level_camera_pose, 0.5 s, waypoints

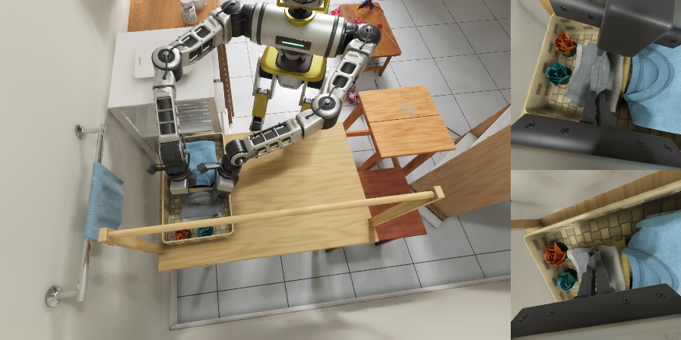R -230 827 244, 1 94 -35, -11 34 93, 4. L -140 827 257, -43 83 -36, -12 34 93, 4. Base. Camera 885, 0 92 39, 100 0 0
R443707311501594465489534593004 L465707314457583464488534593004 B500500500

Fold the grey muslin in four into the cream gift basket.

R442707312501595468488532594020 L465706315457584466488532594020
